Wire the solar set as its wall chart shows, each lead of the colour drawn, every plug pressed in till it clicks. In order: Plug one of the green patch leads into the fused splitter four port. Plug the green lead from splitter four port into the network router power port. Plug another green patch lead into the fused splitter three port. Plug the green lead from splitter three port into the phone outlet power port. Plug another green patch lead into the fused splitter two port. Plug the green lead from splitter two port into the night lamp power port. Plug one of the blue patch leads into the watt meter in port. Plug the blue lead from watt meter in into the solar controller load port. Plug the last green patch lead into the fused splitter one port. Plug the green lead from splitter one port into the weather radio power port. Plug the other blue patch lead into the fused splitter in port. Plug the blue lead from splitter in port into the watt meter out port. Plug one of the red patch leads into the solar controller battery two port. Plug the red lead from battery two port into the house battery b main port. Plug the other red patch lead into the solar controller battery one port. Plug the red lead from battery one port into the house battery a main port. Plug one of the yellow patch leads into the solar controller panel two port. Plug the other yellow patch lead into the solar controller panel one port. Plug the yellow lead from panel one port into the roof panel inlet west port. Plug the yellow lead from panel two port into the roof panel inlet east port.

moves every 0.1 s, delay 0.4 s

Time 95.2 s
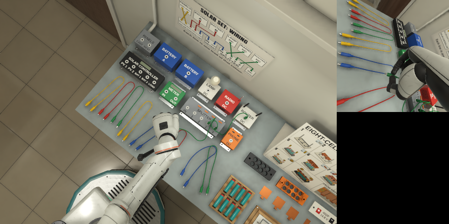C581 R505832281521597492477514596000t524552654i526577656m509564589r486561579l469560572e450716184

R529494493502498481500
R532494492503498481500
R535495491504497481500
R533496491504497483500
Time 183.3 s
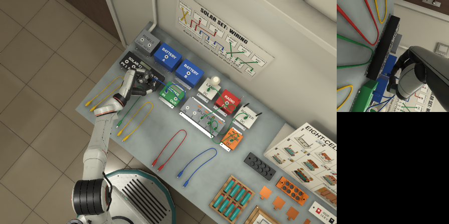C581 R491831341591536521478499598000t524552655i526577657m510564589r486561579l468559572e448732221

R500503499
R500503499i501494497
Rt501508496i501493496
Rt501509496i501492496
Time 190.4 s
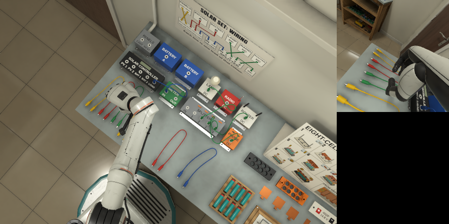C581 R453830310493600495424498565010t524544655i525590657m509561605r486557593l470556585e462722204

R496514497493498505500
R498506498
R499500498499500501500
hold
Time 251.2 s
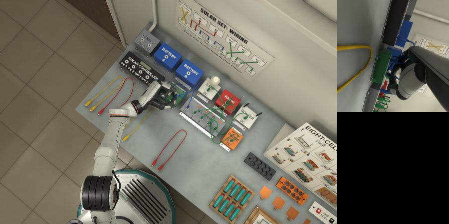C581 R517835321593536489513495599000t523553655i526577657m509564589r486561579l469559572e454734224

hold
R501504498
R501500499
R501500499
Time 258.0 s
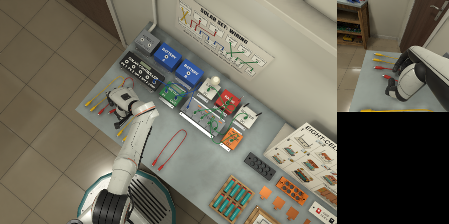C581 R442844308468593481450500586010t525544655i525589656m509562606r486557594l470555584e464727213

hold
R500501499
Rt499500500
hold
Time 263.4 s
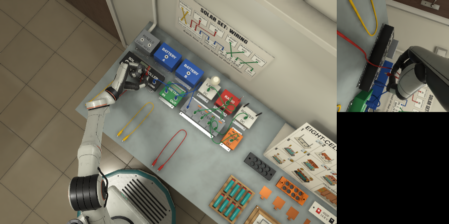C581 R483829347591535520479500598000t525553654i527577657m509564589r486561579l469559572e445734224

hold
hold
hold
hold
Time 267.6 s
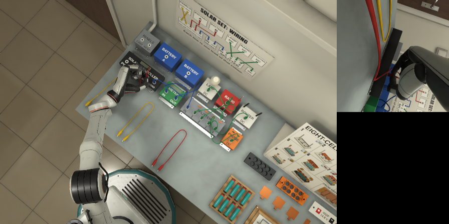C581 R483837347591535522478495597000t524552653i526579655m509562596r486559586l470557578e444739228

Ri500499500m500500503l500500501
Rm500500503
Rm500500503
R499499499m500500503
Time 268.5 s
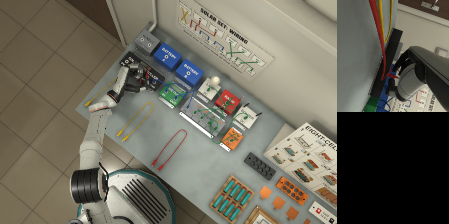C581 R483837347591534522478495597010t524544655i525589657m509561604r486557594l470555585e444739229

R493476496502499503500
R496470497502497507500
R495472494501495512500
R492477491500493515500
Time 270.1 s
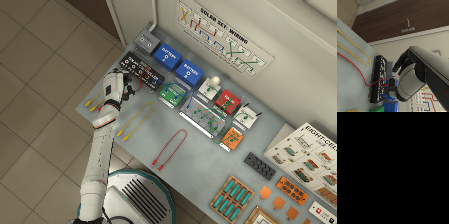C581 R462821334549578538455485588010t524544655i525589657m509562605r486557594l470555585e452717194

R485504487488492514500
R486506488488492514500
R486507489488493513500
R486508490487493512500
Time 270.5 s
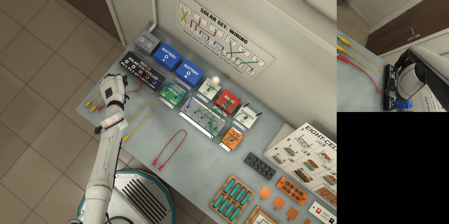C581 R453822328527591532447486584010t524544655i525589657m509562605r486557594l470555585e454716192

R487509490486493512500
R489511492486494512500
R490514493486494512500
R491516495486494511500
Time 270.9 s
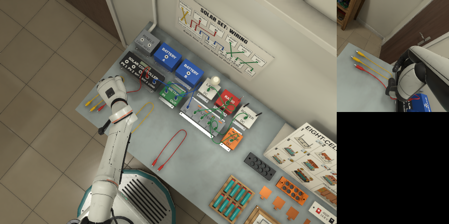C581 R446825322506598518440489579010t524544655i525589657m509562605r486557594l470555585e456718196

R493518496485495511500
R494518496486496510500
R494519496488496508500
R495516496492497505500
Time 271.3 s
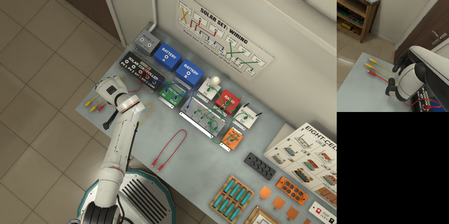C581 R439830317489599498433494574010t524544655i525589657m509562605r486557594l470555585e459722206

R497509497496499503500
R499502498
hold
hold
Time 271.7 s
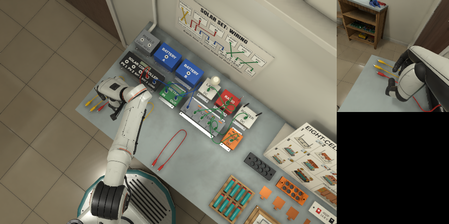C581 R435837315476594477428499570010t524544655i525589657m509562605r486557594l470555585e462731220

hold
R493500494
R485501488500501500500
R478502482500502499500
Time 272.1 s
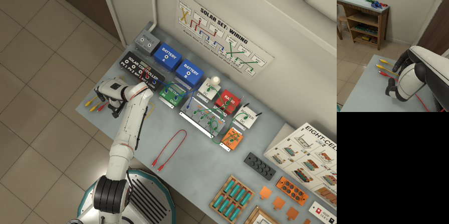C581 R435840314474593473428500569010t524544655i525589657m509562605r486557594l470555585e463734223

R475503480
R472504477500501500500
R471505477500502501500
R474509479
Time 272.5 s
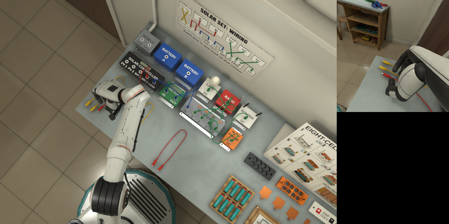C581 R430840311474593473428500570010t524544655i525589657m509562605r486557594l470555585e461732221

R480513484500501500500
R489515490500501500500
R497513496
R504508502
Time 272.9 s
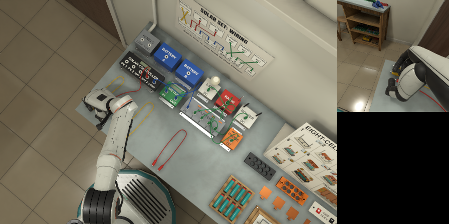C581 R418843302473593474430500572010t524544655i525589657m509562605r486557594l470555585e457727214

R508503507
R510499509
R511499508
R511499508
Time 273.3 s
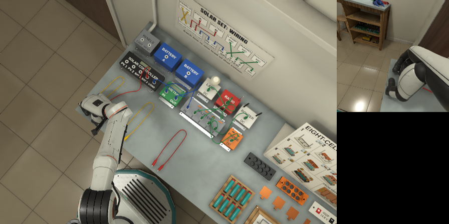C581 R414849298473593474431501572010t524544655i525589657m509562605r486557594l470555585e455727214

R510500508
R510500509
R511499509
R511499509
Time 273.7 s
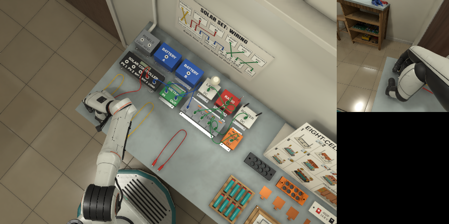C581 R419850303473593474431500572010t524544655i525589657m509562605r486557594l470555585e456729217

R510500508
R510500508
R509499507
R506500504
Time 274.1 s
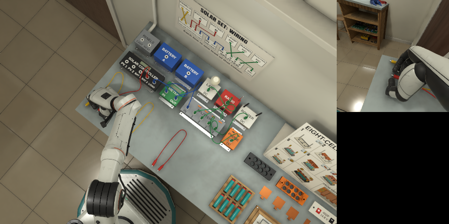C581 R423850307473593474431500572010t524544655i525589656m509562605r486557594l470555585e458731220

R502502501
hold
hold
hold
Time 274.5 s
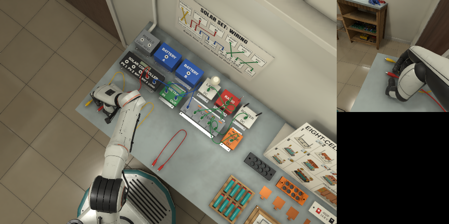C581 R427850311473593474431500572010t524544655i525589656m509562605r486557594l470555585e460733223

Rt499502500i500498500
Rt500505500i501495500
hold
Ri501496500
Rt499502500i500496500
Ri500496500
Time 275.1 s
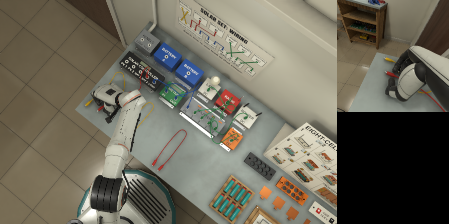C581 R427850311473593474431500572008t525545654i525588656m509562605r486557594l470555585e460734223

Rt499503500i500496500
Ri500496501
Rt500503501i500496501
Rt500501500i500498499r500500499l500500499
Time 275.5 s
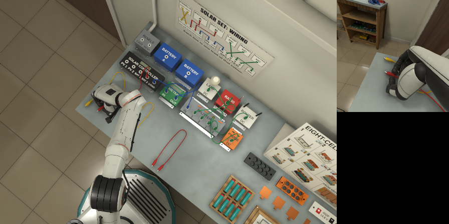C581 R427850311473593474431500572001t525550654i526582656m509562605r486557594l470555585e460734223

Rt501505497i501495496m500500496r500500496l500501497
Rt501509495i502491494l501501496
Rm500500495r500500496l501501496
Rt501507498i501495498m500500495r500500496l501501496
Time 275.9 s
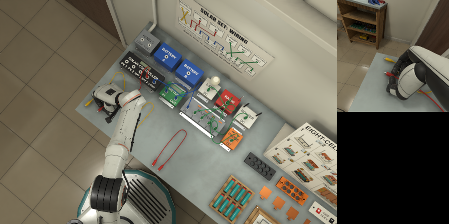C581 R427850311473593474431500572000t524551655i526579657m509562605r486557594l470555585e460734223

Rt500505499i500496499r500501496
Rt501506498i501495498m500500496r500501496l501501497
R499499498t501507497i501493497m500500496r500501496l500501497
R499493498502500499500t501509496i501492496m500500496r500501496l500501497
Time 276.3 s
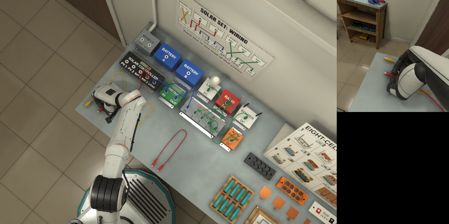C581 R427851311473593474431500572000t525553653i527578655m509562600r486557589l470557580e460734223

R499486497504500498500t501510496i501491496m500500496r500501496l500501497
R499476497507499496500t501509496i501493496m500501496l500501497
R500471496509499494500t501505498i501496498m500501497r499502498
R507467496512501492500t501506497i501495497m500502498
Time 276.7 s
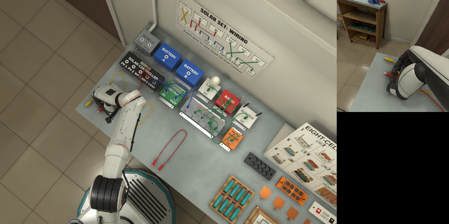C581 R427850311473593474431500572000t524553654i526578656m509562594r486558584l470558576e460734223

R515466497513502490500t501507497i501493497m500501499r499502499
R522469498513503490500t502508496i502492496
R528473500513505489500t502510495i502491495
R533477501512506489500
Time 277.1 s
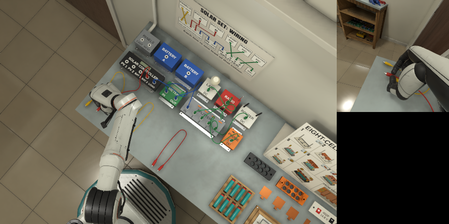C581 R428840310480597485431497572000t524553654i526578656m509563590r486560580l469559573e458727215

R535479501511506489500t501511495i501490495
R537481502511506488500
R538482502511507487500
R540482503510507487500
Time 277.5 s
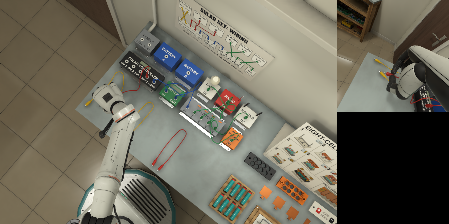C581 R439828311495600506435492575000t525553654i527578656m509564589r485561580l469559572e457718198

R539483503509507487500
R541485504509508487500
R543485505509508486500
R543486505509508486500
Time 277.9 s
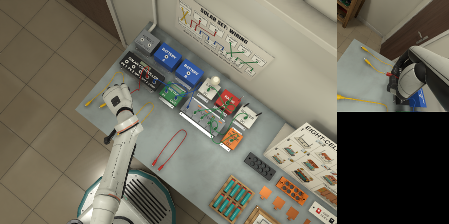C581 R456820314513597522441489580000t524553654i526578656m509564589r485561580l469559572e456715186

R543485507508508485500
R544486508507508485500
R544487511507508485500
R545489513507508485500
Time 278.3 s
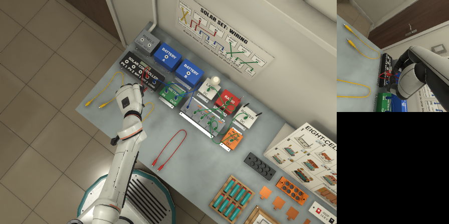C581 R475813317534589532449489585000t524553654i526578656m509564589r485561580l469559572e456713180

R546490516506509484500
R546493520505509484500
R544496524504508484500
R539499531504507484500
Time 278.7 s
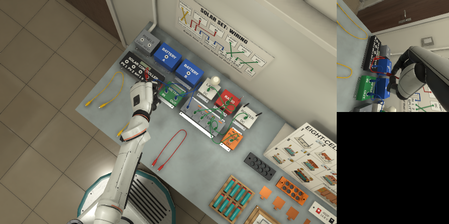C581 R495806321554576536457489590000t524553654i526578656m509564589r485561580l469559572e456713179

R534504536504506484500
R530512539504505484500
R526518538503504485500
R518525528501503487500
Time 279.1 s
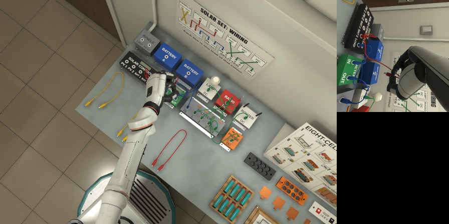C581 R516803331574559532466491594000t524553654i526578656m509564589r485561580l469559572e459716189

R511529516499502489500
R504528507498501493500
R500523503498500497500
R499513501
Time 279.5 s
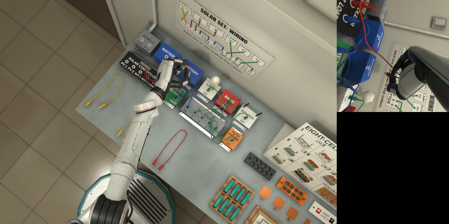C581 R530808346587542527473495596000t524553654i526578656m509564589r485561580l469559572e463724209

Rt501507497i501493497r500501499
Rt501504498i501495498
hold
R500500499t501505498
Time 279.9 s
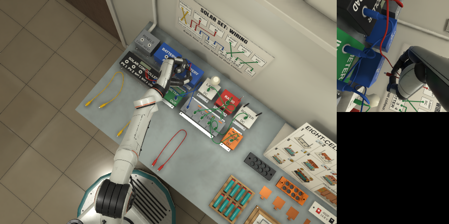C581 R532819349590535524474500597000t524553654i526578656m509564589r485561580l469559572e465732220

R500503499502500501500
R500507499503500503500
R500507498503500503500
R500505498
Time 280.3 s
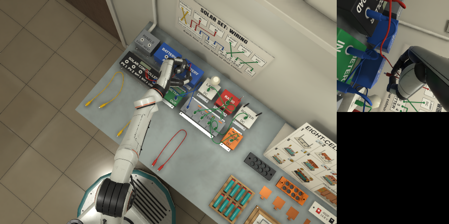C581 R532819350590535524474500597000t524553654i526577656m509564589r486561579l469559572e465732220

R500504498
R500504499
R500503499
R500502499
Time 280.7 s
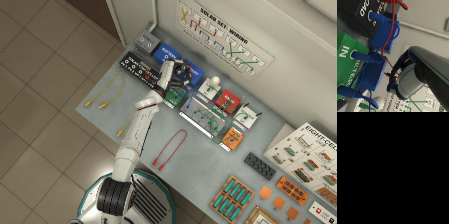C581 R532822350589537525474496597000t524552654i526577656m509564589r486561579l469559572e466733221

Rt501506498
Rt501507497i501494497
R500501498t501508497i501493497
Rt502509496i502491496
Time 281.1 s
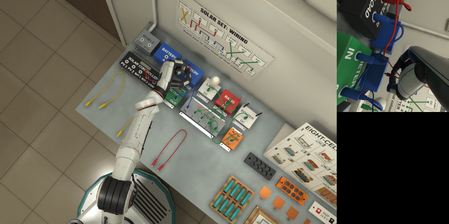C581 R532824350589537526474496596000t524553654i526577656m509564589r486561579l469559572e466734222

Rt502512495i502488494m500500501
R500502498t503519490i504482489r500500501l500500501
R500504498t503522488i504480487
R500507497t504522488r499500500
